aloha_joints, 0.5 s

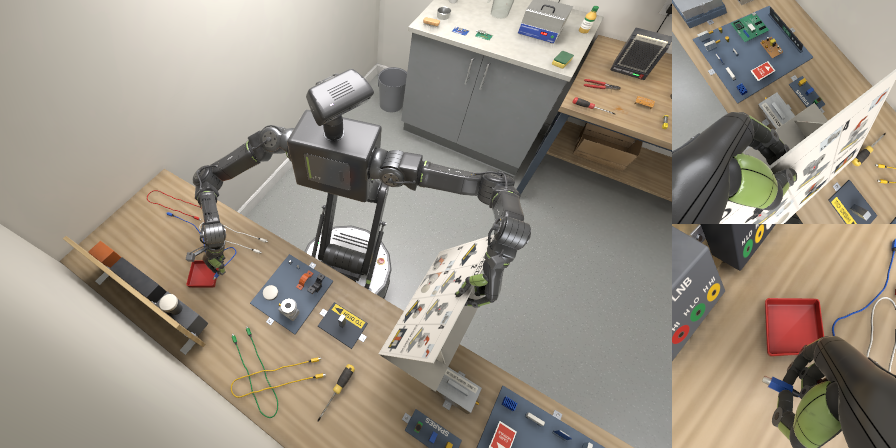R joints 46 52 -47 107 52 -103 147, 488 -296 110, 33 40 -86, -16 -87 -47, 0, tips 17 41 104, 18 62 108, 6 45 62, -10 43 56, -22 41 51. L joints 4 95 27 87 -80 93 -105, 413 503 403, 22 -66 -71, -49 -71 50, 0, tips 17 -43 121, 21 -56 123, 6 -54 122, -10 -44 56, -22 -42 51. Torso joints 441. Base. Camera 852 367 1364, -48 -23 -85, -35 94 -5
[0.074, 1.653, 0.475, 1.514, -1.398, 1.624, -1.828, 0.00, 0.017, -0.043, 0.121, 0.021, -0.056, 0.123, 0.006, -0.054, 0.122, -0.010, -0.044, 0.056, -0.022, -0.042, 0.051, 0.811, 0.908, -0.819, 1.865, 0.899, -1.793, 2.570, 0.00, 0.017, 0.041, 0.104, 0.018, 0.062, 0.108, 0.006, 0.045, 0.062, -0.010, 0.043, 0.056, -0.022, 0.041, 0.051, 0.441, 0.000, 0.000, 0.000]

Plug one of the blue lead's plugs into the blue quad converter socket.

[0.073, 1.656, 0.475, 1.512, -1.393, 1.625, -1.828, 0.00, 0.022, -0.088, 0.083, 0.020, -0.036, 0.113, 0.004, -0.034, 0.109, -0.010, -0.044, 0.056, -0.021, -0.041, 0.052, 0.788, 0.873, -0.827, 1.836, 0.883, -1.764, 2.587, 0.00, 0.021, 0.064, 0.087, 0.026, 0.030, 0.078, 0.006, 0.045, 0.062, -0.010, 0.042, 0.056, -0.021, 0.041, 0.051, 0.441, 0.000, 0.000, 0.000]
